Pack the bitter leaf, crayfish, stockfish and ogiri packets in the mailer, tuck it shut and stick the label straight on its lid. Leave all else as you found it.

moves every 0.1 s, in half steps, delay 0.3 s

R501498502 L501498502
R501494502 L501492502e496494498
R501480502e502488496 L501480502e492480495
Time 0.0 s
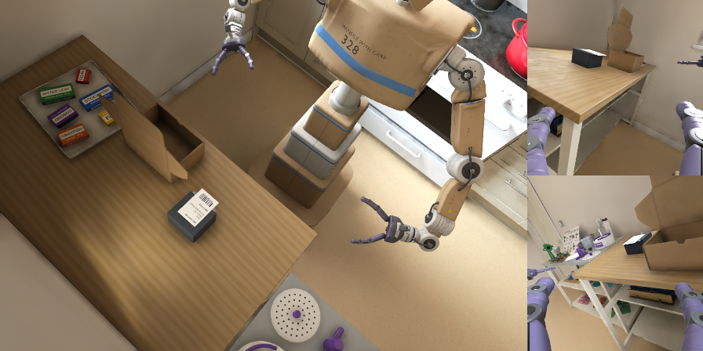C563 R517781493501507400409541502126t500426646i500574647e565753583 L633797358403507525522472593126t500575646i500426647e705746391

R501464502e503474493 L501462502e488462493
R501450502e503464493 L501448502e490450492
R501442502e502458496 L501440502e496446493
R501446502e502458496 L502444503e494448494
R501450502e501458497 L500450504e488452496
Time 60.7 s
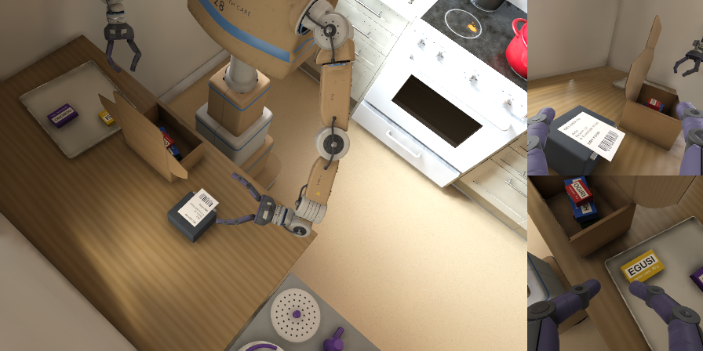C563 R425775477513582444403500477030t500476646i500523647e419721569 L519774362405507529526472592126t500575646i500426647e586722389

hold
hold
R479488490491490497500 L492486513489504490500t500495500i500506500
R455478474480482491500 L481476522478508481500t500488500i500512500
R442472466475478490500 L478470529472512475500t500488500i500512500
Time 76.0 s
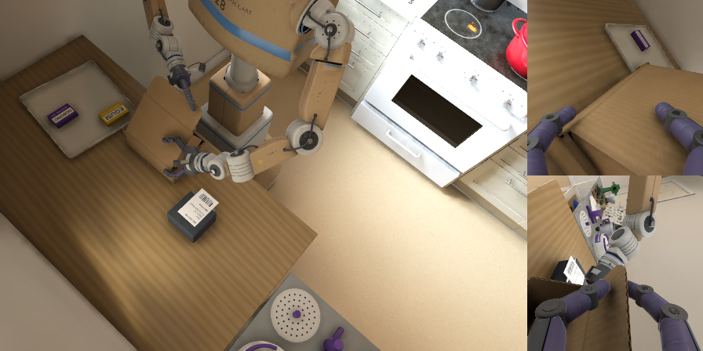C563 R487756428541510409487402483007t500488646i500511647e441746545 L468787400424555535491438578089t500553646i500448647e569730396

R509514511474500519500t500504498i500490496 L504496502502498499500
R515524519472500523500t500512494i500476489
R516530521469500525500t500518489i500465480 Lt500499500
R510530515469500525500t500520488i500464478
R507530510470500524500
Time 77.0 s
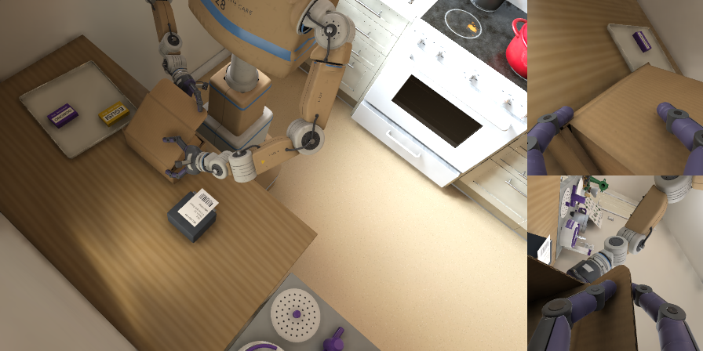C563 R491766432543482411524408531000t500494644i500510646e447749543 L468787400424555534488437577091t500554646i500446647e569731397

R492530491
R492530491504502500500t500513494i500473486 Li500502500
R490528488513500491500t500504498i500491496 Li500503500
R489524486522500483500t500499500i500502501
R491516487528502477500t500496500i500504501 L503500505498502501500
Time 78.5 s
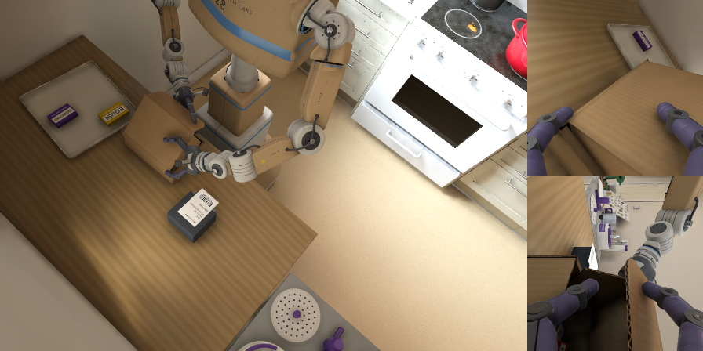C563 R488783429534507406493401490046t500474646i500536646e454751544 L468787400424556534490439578091t500554646i500446647e570731397

R495508496534508476500i500487500 Li500505500
R498512501534508478500i500488499 L503500508496504500500
R502514506532506479500i500490499 L504502509490508499500
R504516509534506478500 L504502509487508499500
R505516508530504480500i500497500 L504502509487508499500i500504501
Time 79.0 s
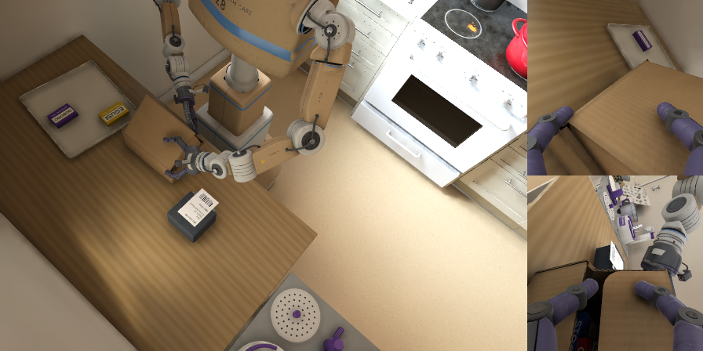C563 R487786428531526409472411465035t500473646i500525646e454751545 L468788400424556534491440579091t500554646i500447646e570731397

R505518508524504485500i500500501 L507502510486508497500
R505520508515502490500i500502501 L505502508486510497500
R505524508512500492500i500504501 L504504509486510497500
R504522507509500492500i500505501 L504504509486510497500i500503500
R500514504i500506501 L503502508491506497500i500502500
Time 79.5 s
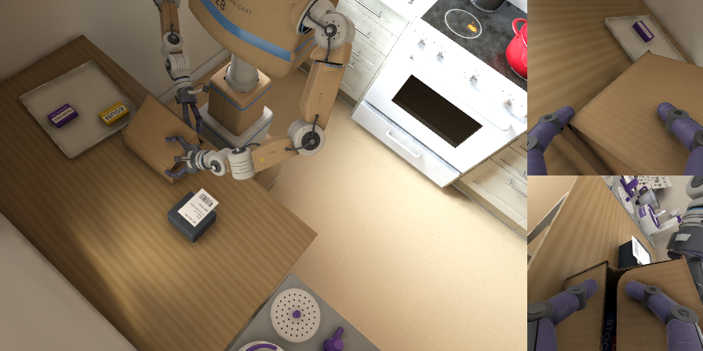C563 R489791430533540415459424449029t500473646i500519646e454751544 L469789401428561533496449586090t500554646i500448647e570730396

Ri500507501 L503500505
Ri500507501
Ri500507501
Ri500508501 Li500501500
hold
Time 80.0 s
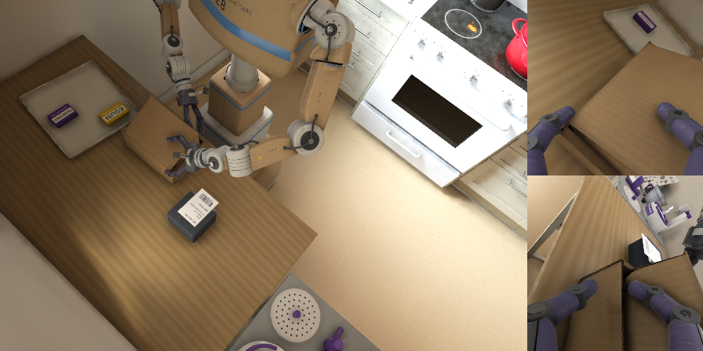C563 R490795431535542416457427446032t500473646i500522646e455751544 L469789402430564531499455589089t500554646i500448647e569729396

R497496502i500508501 L503500505497502499500t500501499i500499500
R498492516502500499500i500508502 L503502505492504495500
R502488532 L502504506486508493500
R504486543502498499500 L502506506482510490500t500501500i500499500
R502484547i500502500 L500506504481512489500i500498500
R483470551i500497499 L500506504479512483500
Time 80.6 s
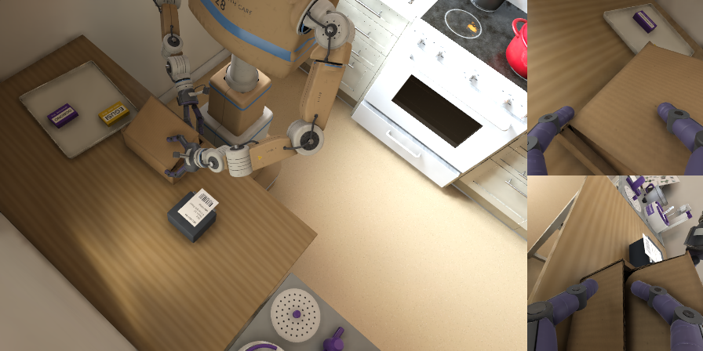C563 R490794433535543417458428445036t500473646i500526647e454750546 L469789401431566531499457590091t500555645i500447647e568729395

R464456554i500495499 L500506507477512479500t500500501
R452448555 L500506507478512476500t500499501
R453450552 L499506506479512475500t500499501
R471466533 L498504504480510473500t500498501
R490484514 L498504504480508470500
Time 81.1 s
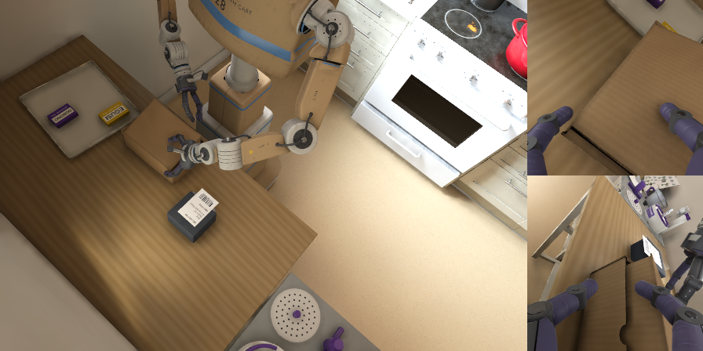C563 R486787445536543417458428444038t500473646i500528647e447746559 L469791402443579525503472596094t500556646i500446647e560725394

L498502504482508469500t500498500
L499502503483506470500t500498500
L501500502487504480500
Lt500497500
hold
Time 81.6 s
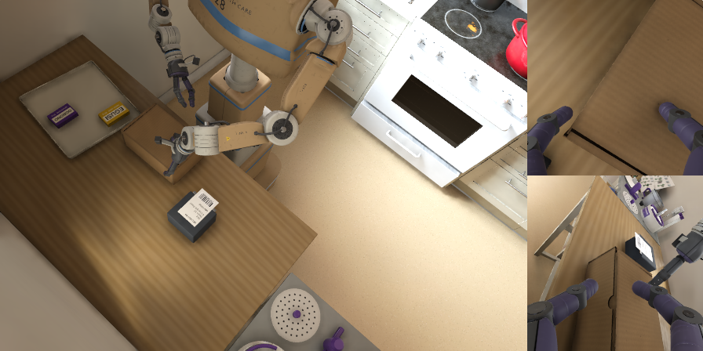C563 R480782451536543417458428445036t500473646i500526647e443742564 L469793403467593515506486599094t500556646i500446647e543717396

hold
hold
hold
Lt500497500
hold
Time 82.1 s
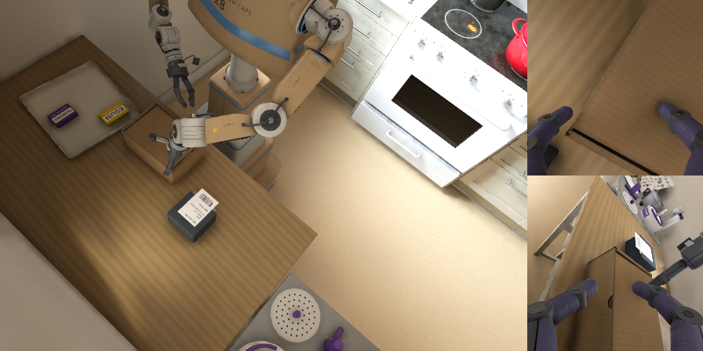C563 R480782451536543417458428445036t500473646i500526647e444742564 L469793403473596512506490599094t500556646i500446647e540715398

R504498500
hold
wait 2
L503486498507496515500t500496501
L503472498515492526500t500492501i500505500
L507464496521490532500t500489500i500511500
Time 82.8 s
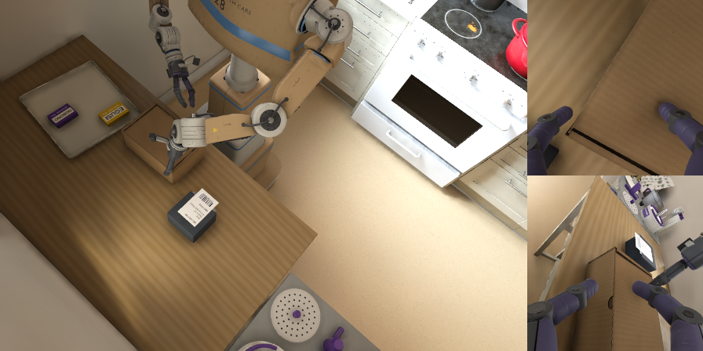C563 R480782451536543417458428445036t500473646i500526647e444743563 L469793403473596512506490599093t500556646i500446647e540715398

L511460498522490534500i500511500e579520475
L520456501522490534500t500494500i500511500
L529452505521488532500t500496500i500512500
L538452507521488532500t500496500i500512500
L538454507520490530500t500494500i500512500
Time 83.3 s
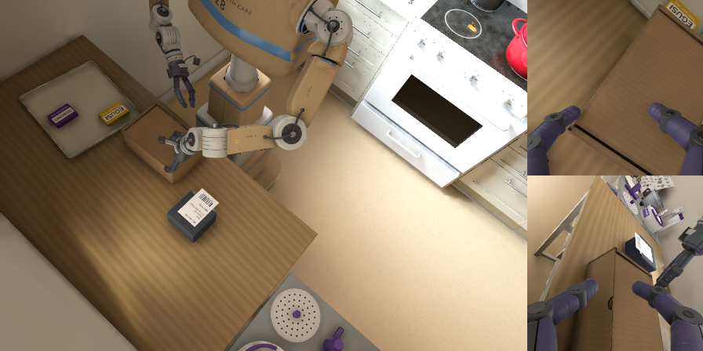C563 R480782451536543417458428445036t500473646i500526647e444743563 L470785402449583523503475597070t500543646i500457647e559721391

L525468505515494519500t500489500i500512500
L509486503508498509500t500488500i500505500
L499496503t500488500i500506500
Lt500497499i500506499
Lt500491497i500519495
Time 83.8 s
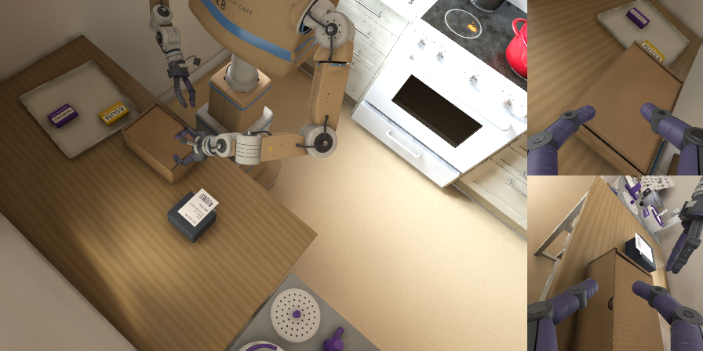C563 R481782451536543417458428445036t500473646i500526647e444743563 L476776403433568529502463593042t500531646i500473647e576725391

R498496501502500499500t500504501i500494500 L506498501497500502500t500495499i500506499
R476488492511506491500 L517500494487506506500t500497501i500499501
R450480482521510484500t500505500i500494500 L530500483473510510500t500498500i500501500
R434476476527514480500t500506500i500494500 L535502477468512513500t500500501i500496501
R432476475528514477500t500506500i500494500 L538502478467514515500
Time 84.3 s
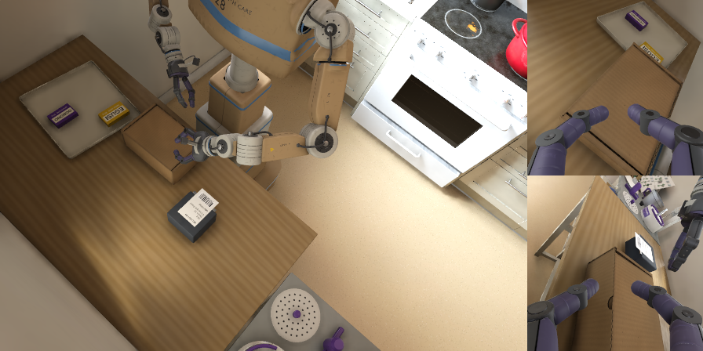C563 R477781449536545418453433442028t500477647i500522647e442742562 L478776402432568527505468595023t500522646i500482646e579726391

R433476474528516477500t500506500i500494500 L540502477467514515500
R434474476530516476500t500506500i500494500 L541500478465514516500
R434474476530514476500t500506500i500494500 L538500478465514516500
R433474477530514476500t500506500i500494500 L538500478465514516500
R434474476530514476500t500506500i500494500 L537502476467514515500
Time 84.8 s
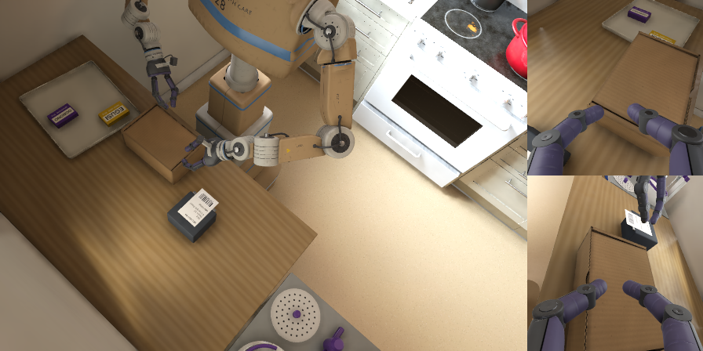C563 R460775443536557426434459437011t500486646i500513647e428738551 L487777396426565515519499598025t500521646i500480646e592725392

R436476475528514477500t500506500i500494500 L538502478467514515500
R433476474528516477500t500503499i500495498 L538502478467514515500
R440476477527514480500t500510495i500485492 L538502478467512515500
R462484486518508488500t500512494i500481491 L538502478467512515500
R486492497t500505498i500492497 L538502478465514516500
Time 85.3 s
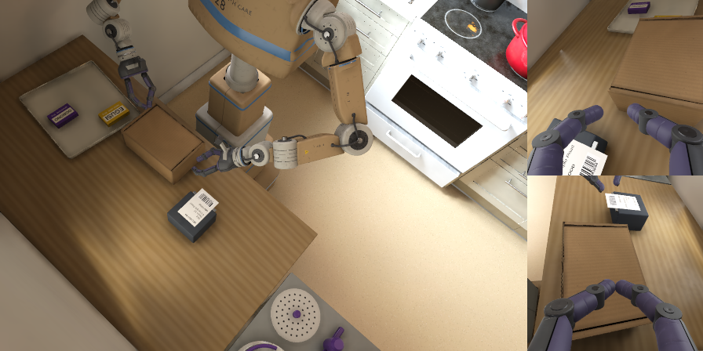C563 R444771437539566436422487439000t500493647i500507647e417730536 L495778389420559507528527592025t500521646i500480646e605722395

Rt500503499i500495499 L538502478465514516500
Rt500503499i500496498 L538502478467514515500
L536502479467514515500
Rt500503498 L538502478465514513500
L535502477467512515500
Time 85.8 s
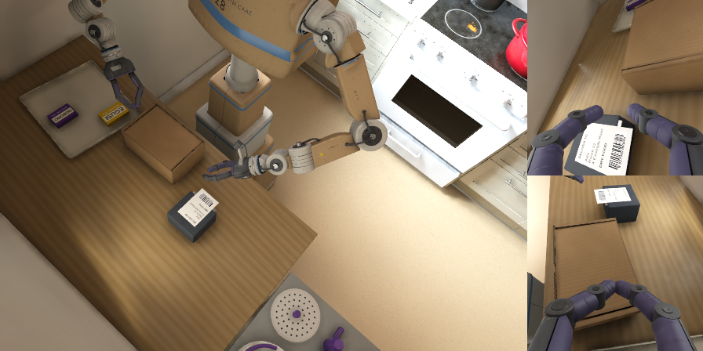C563 R440769436541569440419496441000t500493646i500506647e414727531 L505779383413549501533557576025t500521646i500480646e614719398

L534502478468512513500
L523500488479508509500
Rt500503499i500496498
L501496502498500501500
Rt500502499
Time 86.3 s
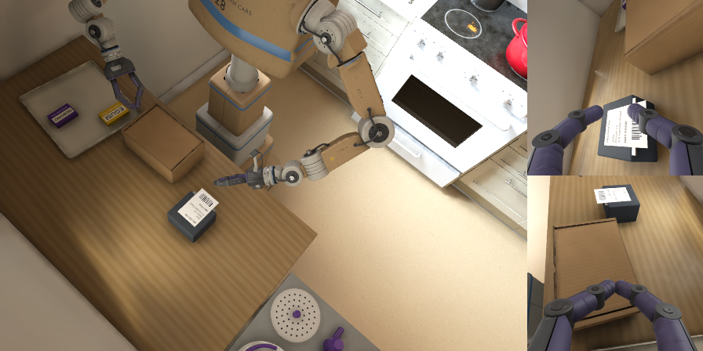C563 R440769435541569440419496441000t500493646i500506646e414727531 L513780377408539499533578554025t500521646i500480646e618718400

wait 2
R499496503 L498498504
R499496506
hold
L500498504
hold
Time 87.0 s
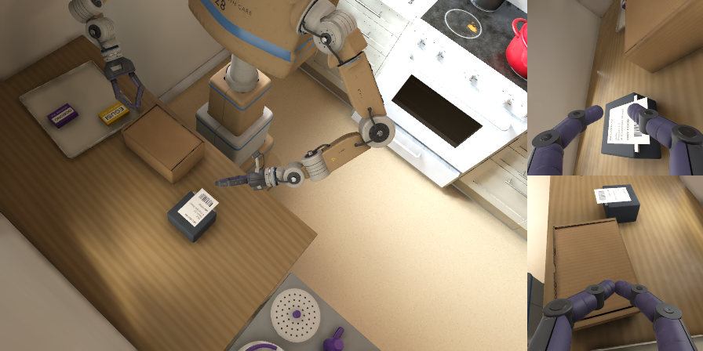C563 R439769436541569440419496441000t500493646i500506646e414727531 L513780377408539499532578553025t500521646i500480646e618718400

hold
L501534502490506507500e478524502
L500572500479512511500e456552509
R501498502 L500594500471514514500e437568517
L497586499473512513500
L487560494480508510500
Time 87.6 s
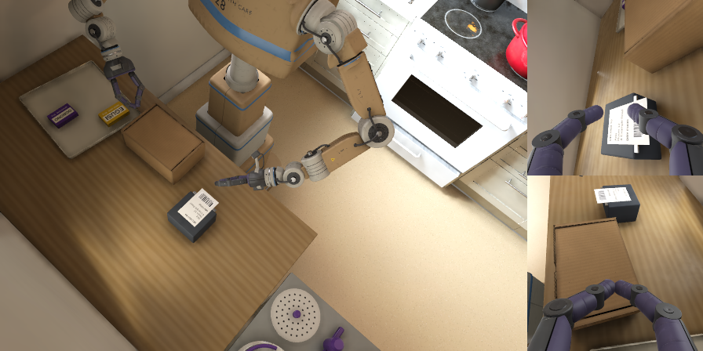C563 R439769436541569440419496441000t500493646i500506646e414727531 L513785377407536500532581549025t500521646i500480646e614723401

L473532484
Ri500497499 L465510480496500500500
L469502482
L482500490
L493498497
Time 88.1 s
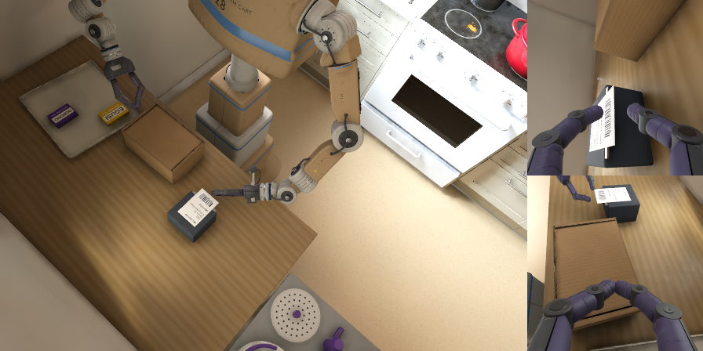C563 R439769436541569440419496441000t500493646i500506646e414726531 L509800375404528502527591533025t500521646i500480646e599734403

hold
Lt500495500i500504500
hold
Lt500495500i500504500
Lt500495500i500504500
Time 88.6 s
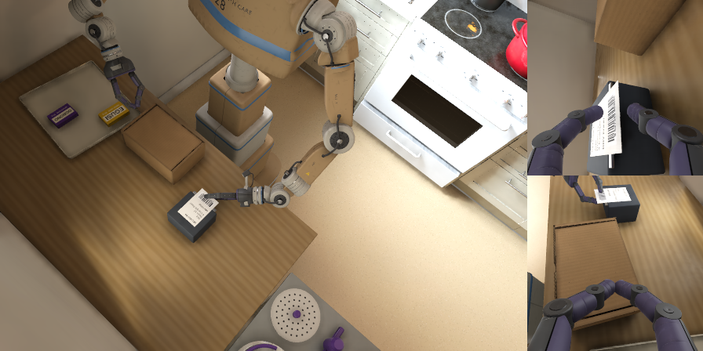C563 R439769436541569440419496441000t500493646i500506646e414727531 L505801372404528501527591532024t500520646i500480646e596734403

Lt500495500i500504500
Lt500495500i500504500
Lt500495500i500504500
Lt500495500i500504500
Lt500495500i500504500
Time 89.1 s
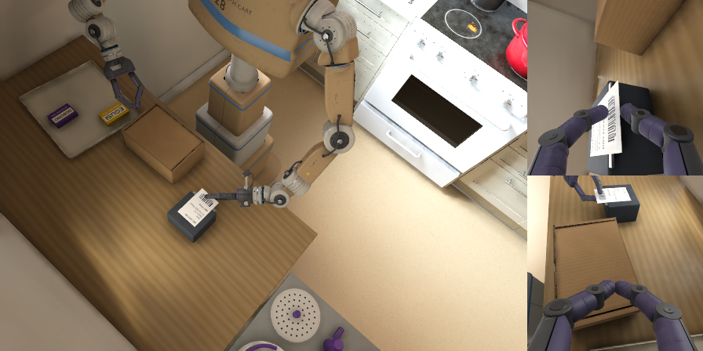C563 R439769436541569440419496441000t500493646i500506646e414726531 L505801372404528501527591532009t500512646i500486646e596734403

Lt500496500i500504500
Li500504500
Lt500498499i500503499
Lt500494497i500509496
Lt500490495i500514493
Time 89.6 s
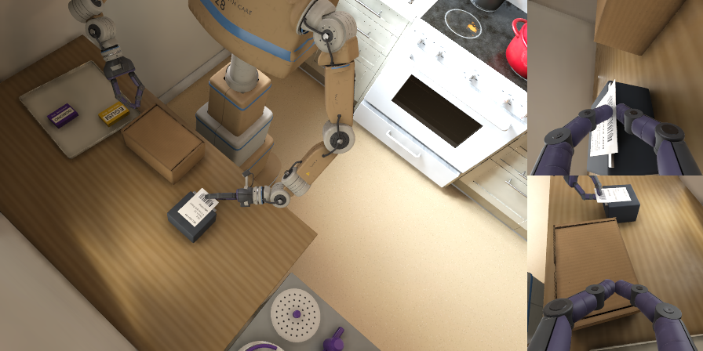C563 R439769436541569440419496441000t500493646i500506646e414726531 L505801372404528501527591532000t500506647i500491647e596734403

Lt500490494i500515492
Lt500489495i500515493
Lt500490495
L505486504
L507466507i500515493
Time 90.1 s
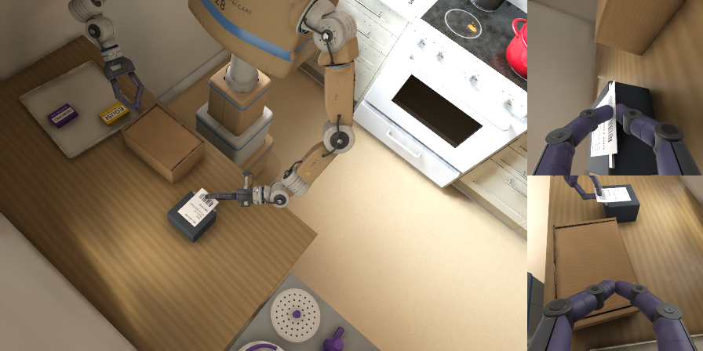C563 R439769436541569440419496441000t500493646i500506646e414726531 L505801372404528501527591532000t500505645i500492646e596734403

L513444513502500499500
L518424517
L519408521
L516398525
L503402538
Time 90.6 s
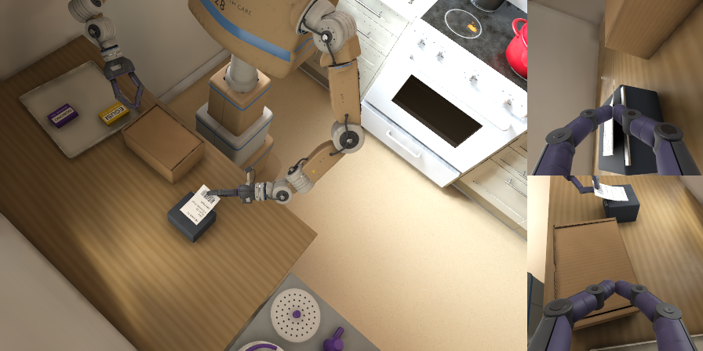C563 R439769436541569440419496441000t500493646i500506646e414727531 L507791374404529501528590533000t500504645i500492646e606728401

L480420561e532464494
L455446577
L437474583498500501500
L426494588500498500500
L425502587
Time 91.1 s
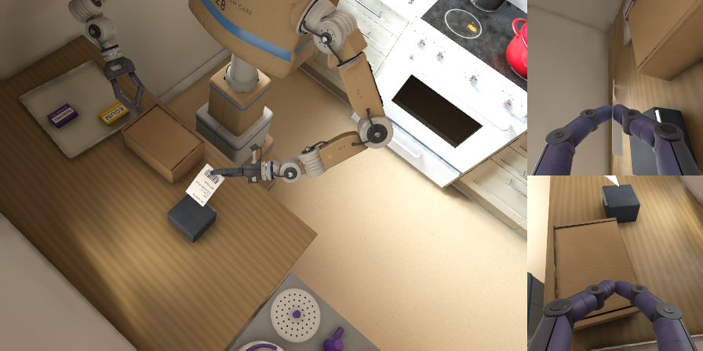C563 R439769436541569440419496441000t500493646i500506646e414726531 L505771385404529501528590533000t500504645i500492646e617718400

L426502588
L428502587
L428502587498498501500
L428502584e436556537
L428502584500498500500e431550540
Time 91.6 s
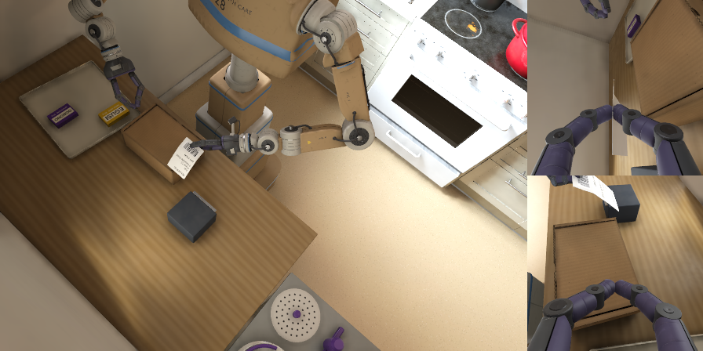C563 R439769436541569440419496441000t500493646i500506646e414726531 L486771407404529500527590533000t500504645i500492646e607732406

L428502584e427548545
L445500566e443536541
L473498536e469518522
Le491502504
hold
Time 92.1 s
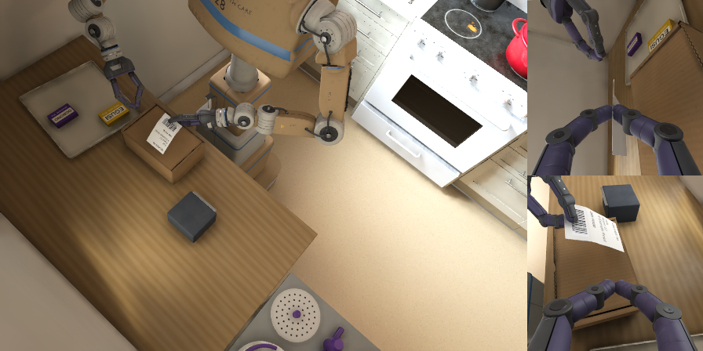C563 R439769436541569440419496441000t500493646i500506646e414727531 L468772428404529499527591533000t500504645i500492646e591745417

hold
L503498501
hold
L504498500
hold
hold
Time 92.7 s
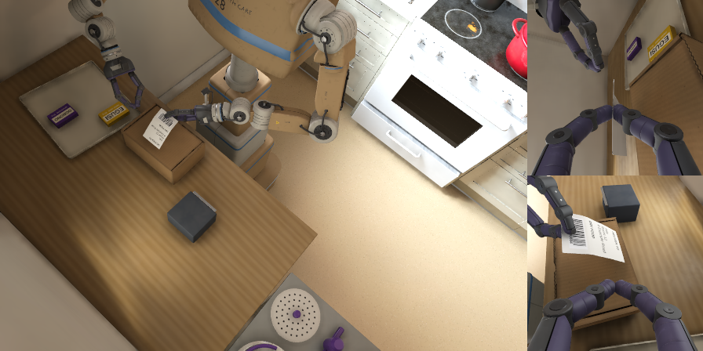C563 R439769436541569440419496441000t500493646i500506646e414727531 L467772429404529499527590533000t500504645i500492646e590745418

hold
R525514469503502501500 L501524502500496500500
R548534438507502503500 L500548504501494502500
R561554429509502506500 L505558508504496500500
R560562442509502506500 L510548508505498497500
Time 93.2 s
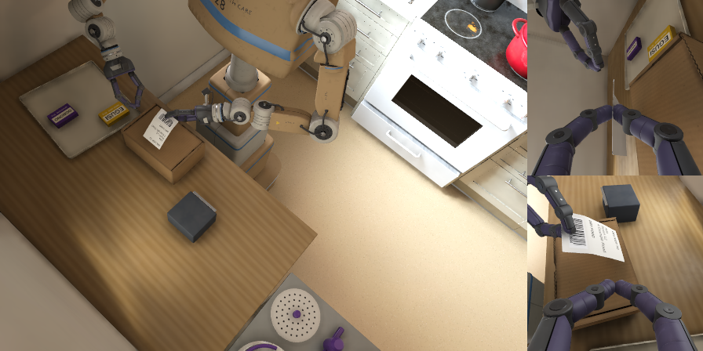C563 R440770434541569440419496441000t500493646i500506646e415727529 L467774429404529498526591533000t500504645i500492646e590745419

R548556464506502506500 L510536512506500494500
R535544477505502504500 L509526511506500494500
R526538485503502505500 L507518510507500496500
R524536485503500505500 L505518508505500497500t500492496i500516492
R515534490 L503510505503500498500
